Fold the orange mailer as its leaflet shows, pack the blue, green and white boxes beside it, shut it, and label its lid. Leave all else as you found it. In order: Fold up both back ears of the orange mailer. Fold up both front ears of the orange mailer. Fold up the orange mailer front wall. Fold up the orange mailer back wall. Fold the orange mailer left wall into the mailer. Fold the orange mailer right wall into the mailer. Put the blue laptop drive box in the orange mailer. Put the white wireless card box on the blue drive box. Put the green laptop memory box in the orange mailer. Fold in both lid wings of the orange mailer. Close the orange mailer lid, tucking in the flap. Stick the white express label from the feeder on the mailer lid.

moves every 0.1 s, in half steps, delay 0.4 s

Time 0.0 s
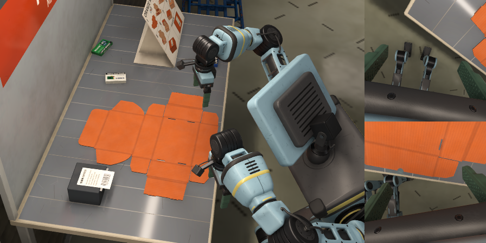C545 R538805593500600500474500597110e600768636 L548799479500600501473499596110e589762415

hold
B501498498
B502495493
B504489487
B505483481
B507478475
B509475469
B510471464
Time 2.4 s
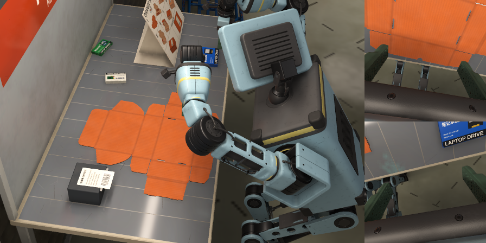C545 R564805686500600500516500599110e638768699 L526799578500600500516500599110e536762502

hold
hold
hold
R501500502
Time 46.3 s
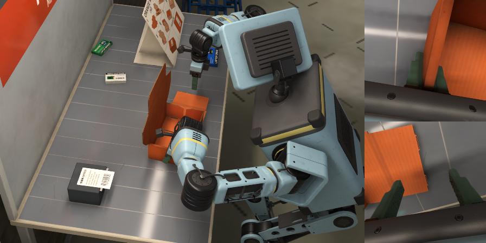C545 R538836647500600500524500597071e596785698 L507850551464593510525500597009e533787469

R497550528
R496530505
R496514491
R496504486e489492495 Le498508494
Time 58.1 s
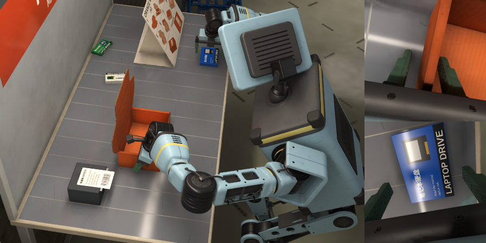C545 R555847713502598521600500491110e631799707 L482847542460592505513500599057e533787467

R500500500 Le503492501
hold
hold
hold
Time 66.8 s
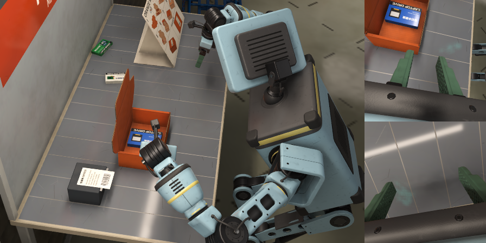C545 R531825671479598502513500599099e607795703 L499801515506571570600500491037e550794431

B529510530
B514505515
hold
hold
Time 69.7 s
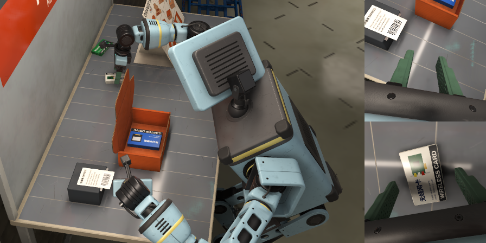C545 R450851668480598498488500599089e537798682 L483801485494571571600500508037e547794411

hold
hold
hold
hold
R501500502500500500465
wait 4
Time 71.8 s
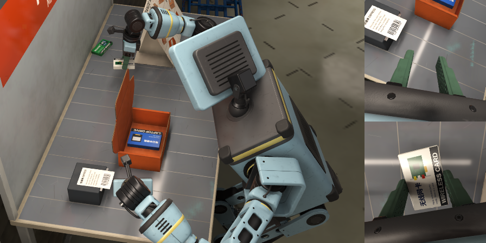C545 R469826659478598499495500600055e549795687 L483801485495571571600500508037e547794411

R582500411499510498500
R555500396499510498500e465482487
R525502382499508498500e424464474
R501504376499506498500e397458458
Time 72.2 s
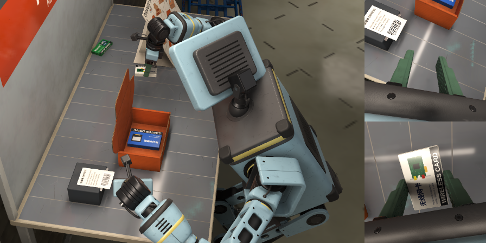C545 R489825647478598501502499600055e560797691 L483801485495571571600500508037e547794411

R486504375499504498500e387454443
R479502375499504498500
R478500377500504500500
R478502377498504501500
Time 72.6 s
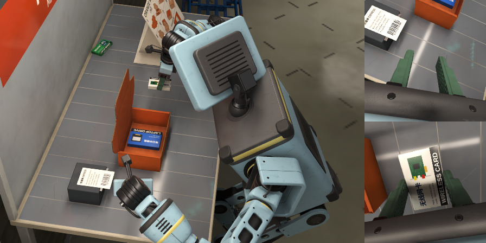C545 R499825624479598503508499600055e546790685 L483801485495571570600500508037e547794411

R476502379498504501500
R474524397e429486413
R472564432498502501500e453512440
R475588466
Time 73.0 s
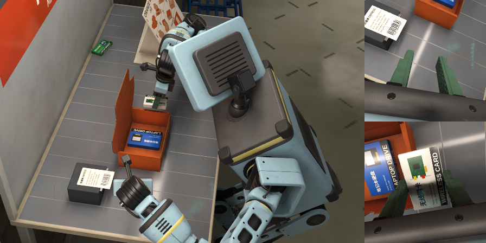C545 R495826597479598503512499599055e521781667 L483801485495571570600500508037e547795411

R482592491
R489568502
R497530502
hold
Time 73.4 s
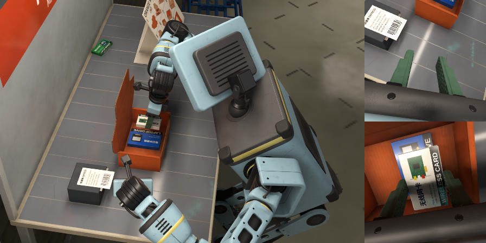C545 R490835577479598504514499599055e509783652 L483801485495571571600500508037e547794411

hold
hold
R501502502500500500516
hold
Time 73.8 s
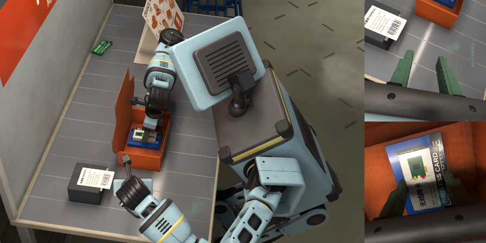C545 R488846577479598503514500599055e508788652 L483801485495571570600500508037e547794411

hold
hold
R506474498
R519426497
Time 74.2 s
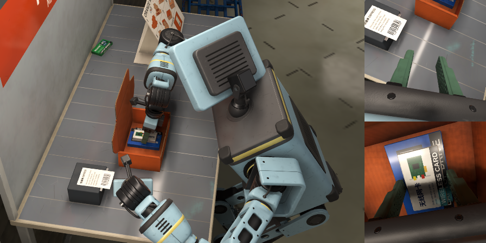C545 R488846577479598503514500599071e508788652 L483801485495571570600500508037e547794411

R532402512500502500500e521448513
R536414539500504500500e536456536
R530444574501506502500e554478563
R525476601501508502500e571504585
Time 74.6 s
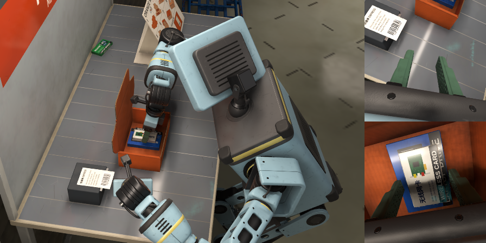C545 R490839577479598503514500599071e509785652 L483801485495571570600500508037e547794411

R520494616501508502500
R520500619502510503500
R520500619502510503500
R519498618501510504500
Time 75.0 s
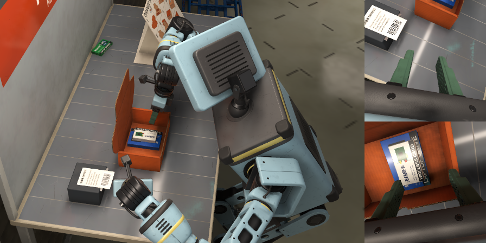C545 R496826591478597504518500598071e521780665 L483801485495571571600500508037e547795411

R509500617502512506500
R493500618504516507500
R466500612506520508500
R440500601508524512500
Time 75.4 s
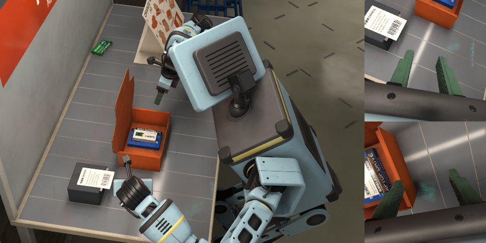C545 R500825618475597506525501597071e543789684 L483801485495571571600500508037e547795411

R416502587509528513500
R400502574510528515500
R391502568511528517500e458488485
R389502565512530518500e452484482
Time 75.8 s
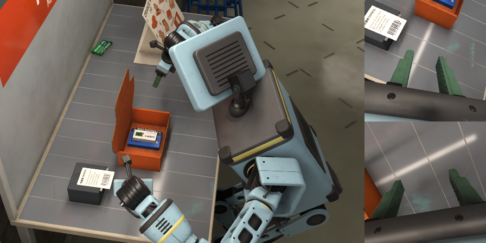C545 R494825642470594514539499592071e559796690 L483801485494571571600500508037e547795411

R392500565512530518500
R396502565511530517500
R403506567511528517500
R413512571512526514500
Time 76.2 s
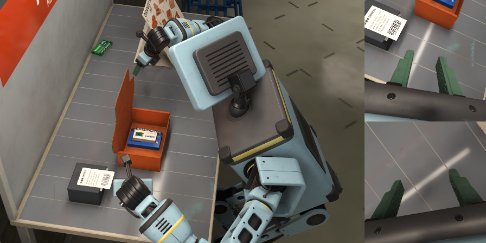C545 R472826659464589528558498581071e552794688 L483801485494571570600500508037e547794411

R421516572511526512500
R431520573511526512500e456500477
R440524576511524509500e460498476
R449526578511524509500
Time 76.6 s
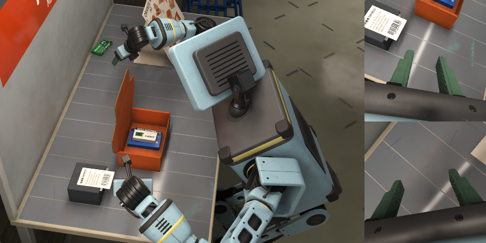C545 R451828674463582543574499567071e541794683 L483801485494571570600500508037e547794411

R453528577510522508500
R453530577510522508500
R464522558507518507500
R481510525
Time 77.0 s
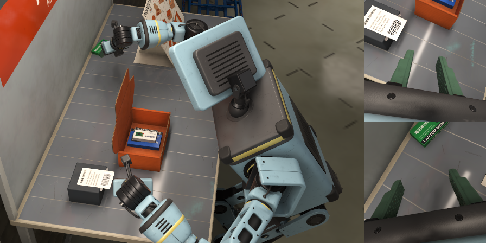C545 R439833692468576556586499551071e532794678 L483801485494571570600500508037e547794411

hold
hold
hold
hold
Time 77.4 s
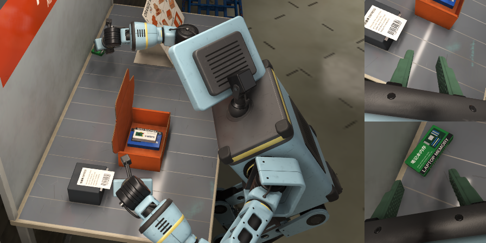C545 R432838705472572563592500540071e525797673 L483801485495571570600500508037e547794411

R499502498
R496502498
R496502498
hold
hold
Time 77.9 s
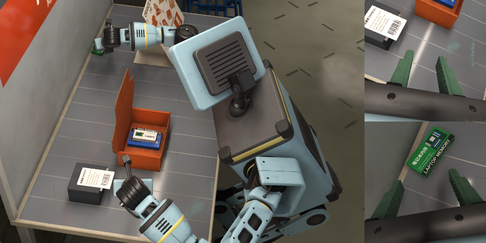C545 R432838704472572563591500541071e525797673 L483801485495571570600500508037e547794411

R493510522506502501460
R483522543509502503460
R480528549511502505460
R481526547511502505467e481510482
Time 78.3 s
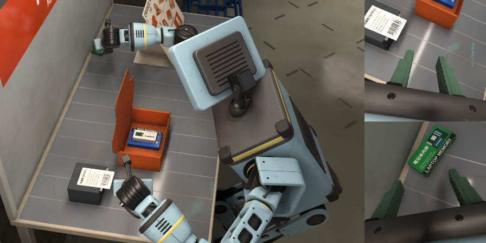C545 R431838704472572563591500541071e524797672 L483801485495571570600500508037e547794411

R483524540508502504500
R487522531505500504500
R493522519
R497518509
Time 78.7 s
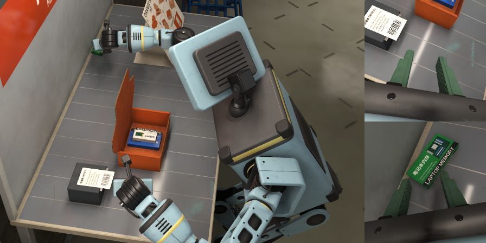C545 R428843713471567568592500539031e520800669 L483801485495571570600500508037e547794411

R498512504
hold
hold
R506506487500498500500
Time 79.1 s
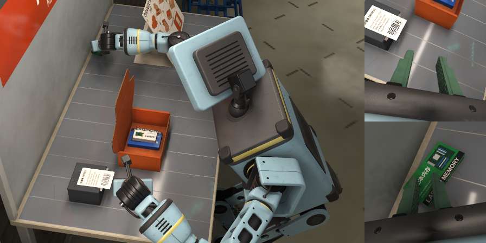C545 R426848718470564570592500539020e518802666 L483801485495571570600500508037e547794411

R510506472499496498500
R515506458496488498500
R518506447496480498500
R523506444495476496500
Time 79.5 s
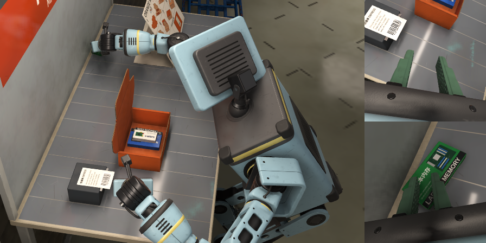C545 R426848718470564571592500539020e519802667 L483801485494571571600500508037e547794411

R521502442495474496500
R522498439494472494500
R524500438493468493500e543490529
R525500437493464493500e542490527
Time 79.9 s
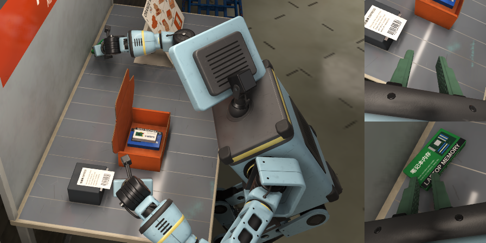C545 R429849709463565566587500549020e527801675 L483801485495571571600500508037e547794411

R528502438493462493500e547492527
R529502439492460491500e544498523
R529500439493458490500
R531502438493456490500
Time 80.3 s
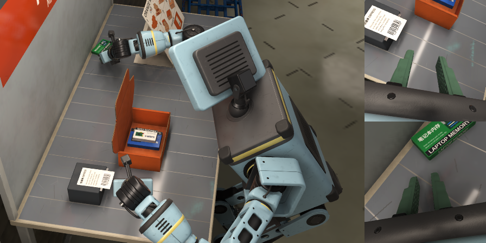C545 R434849695452570553574499568020e537800682 L483801485495571571600500508037e547795411

R530498441492462488500
R517476464489484483500
R505458489488504479500
R499468498493508486500
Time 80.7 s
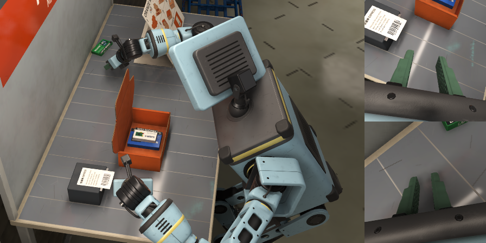C545 R442849680443576530546499589020e547800686 L483801485495571571600500508037e547794411

hold
hold
hold
hold
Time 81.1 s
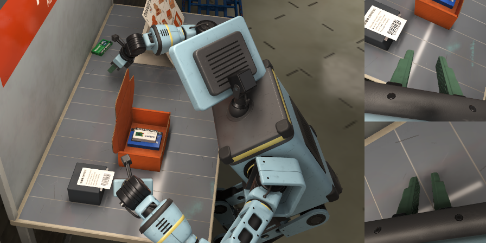C545 R444843675451584522542500591020e545798685 L483801485495571571600500508037e547794411

hold
R501498502
hold
hold
hold
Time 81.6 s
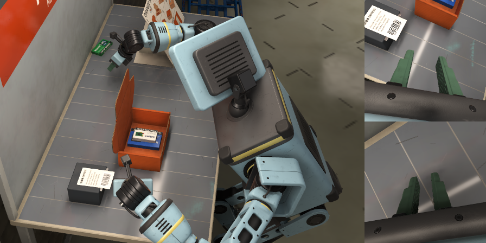C545 R444843676452585522542500591020e545798685 L483801485495571570600500508037e547794411

R502500503
R507500507500502500500 B500500503
R512500514 B500500506
R517500518500504500500 B500500509
R521502524499506498500 B500499511
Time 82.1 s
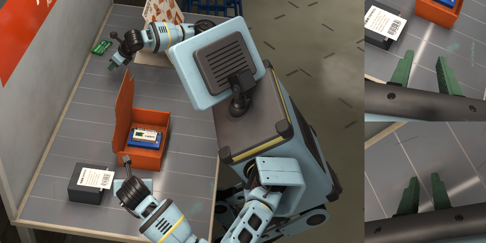C545 R444843676452585523542500591020e545798686 L483801485495571570600500508037e547794411

R526502531499506498500 B500499514
R532502537500506500500 B500499516
R536500539500508500500 B500500518
R538500542500508500500 B501500520
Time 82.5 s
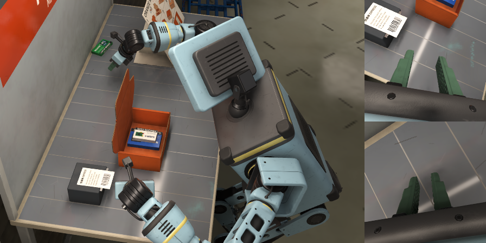C545 R444843676452585523543500590020e545798686 L484801482493571570599500510037e551794410

R540500545500508500500 B501499522
R539502548500508500500 B501499522
R542502549500510500500 B500499522
R544500548502510499500 B500499522
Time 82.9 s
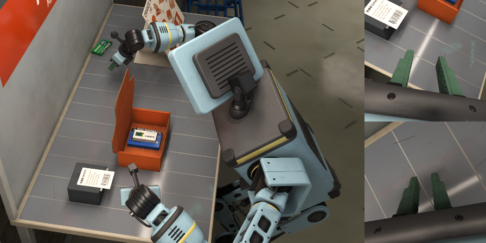C545 R445843676452585522543500590020e545800686 L488801476489571570599500516037e558794407

R543500546500508500500 B500499522
R537500545500508500500 B501500521
R535500542500508500500 B501500520
R532500537500508500500e536508510 B501499518
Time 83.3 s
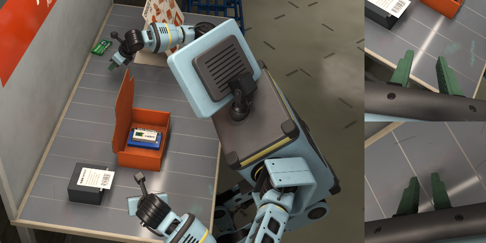C545 R445843676452585523543500590020e545801685 L493801469484571569597500523037e568794405

R531502535500506500500e530510509 B500499516
R526502531499506498500e526508507 B500500514
R521500524e521504505 B500500512
R516498516500504500500e517508503 Le501500502 B500500509
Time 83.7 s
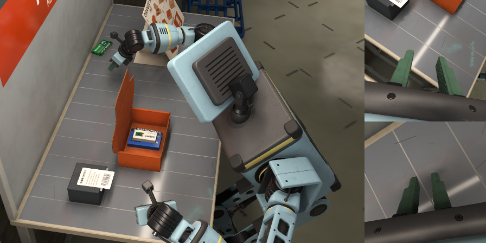C545 R444843676452584523543500590020e545802684 L498801461480571568596500529037e576795403

R511500512 B500500505
B500500502
R501502502
hold
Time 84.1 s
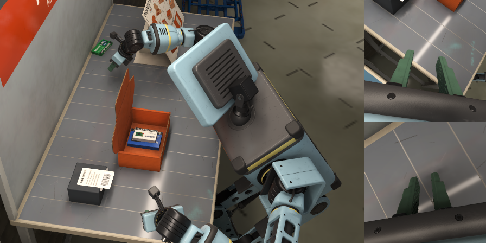C545 R444843676452585522543500590020e545804683 L501801458477571567595500532037e582795402

hold
R486492536507532507540
R470484573513564516540
R465484588517574518540
R471490594517572515540
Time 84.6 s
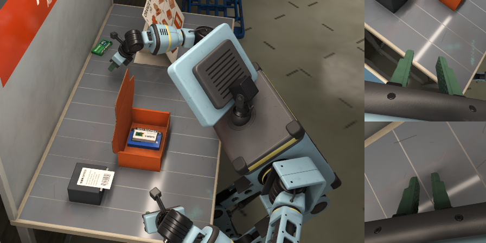C545 R445843676452585522543500590020e545804683 L501801458477571567595500532037e582795402

R480498593515562512540
R488506590513554508540
R490510586511548505527
R490512582509544503500
